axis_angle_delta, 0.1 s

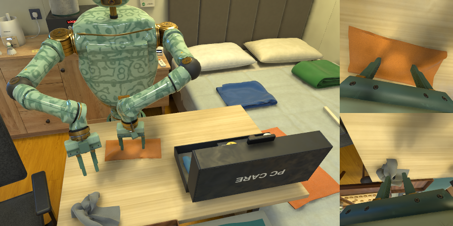R 646 -149 114, 42 11 -90, -25 97 0, 31. L 457 9 18, 0 0 -100, -12 -99 0, 81. Base. Camera 1301 -11 811, -79 17 -59, 21 98 0

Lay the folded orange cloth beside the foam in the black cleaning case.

right position: 0.0 0.0 0.0
left position: 0.0 0.0 -0.1; rotation: 0.07 -0.56 0.83 0.1; gripper: 7.3
base: 0.0 0.0 0.0
